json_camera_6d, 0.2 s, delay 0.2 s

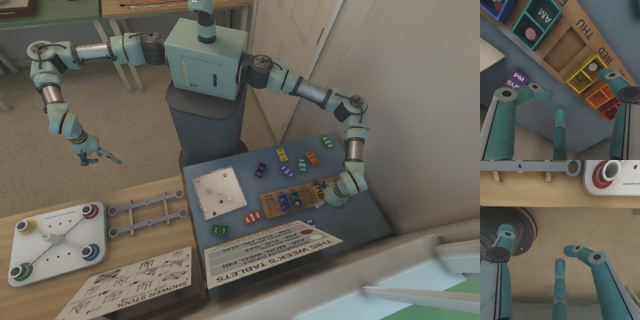R -595 -11 930, -7 46 88, -98 -22 3, 62, tips 0 -85 146, 13 8 147, -14 8 147. L 362 182 945, -7 47 88, 1 -88 47, 60, tips 0 73 147, 18 -10 133, -18 -10 133. Base. Camera 959, 7 -47 -88
{"right": {"position": [-0.595, -0.011, 0.930], "rotation": [-0.210, 0.859, -0.467, -0.975, -0.219, 0.034], "gripper": 0.062, "thumb": [0.000, -0.085, 0.146], "index": [0.013, 0.008, 0.147], "middle": [-0.014, 0.008, 0.147]}, "left": {"position": [0.362, 0.182, 0.945], "rotation": [-0.997, -0.047, -0.058, 0.014, -0.883, 0.470], "gripper": 0.060, "thumb": [0.000, 0.073, 0.147], "index": [0.018, -0.010, 0.133], "middle": [-0.018, -0.010, 0.133]}, "base": [0.000, 0.000, 0.000]}

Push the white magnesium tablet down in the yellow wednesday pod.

{"right": {"position": [-0.595, -0.011, 0.930], "rotation": [-0.210, 0.859, -0.467, -0.975, -0.219, 0.035], "gripper": 0.061, "thumb": [0.000, -0.085, 0.146], "index": [0.013, 0.008, 0.147], "middle": [-0.014, 0.008, 0.147]}, "left": {"position": [0.361, 0.191, 0.958], "rotation": [-0.997, -0.047, -0.058, 0.015, -0.882, 0.470], "gripper": 0.059, "thumb": [0.000, 0.072, 0.146], "index": [0.017, -0.010, 0.133], "middle": [-0.018, -0.010, 0.133]}, "base": [0.000, 0.000, 0.000]}
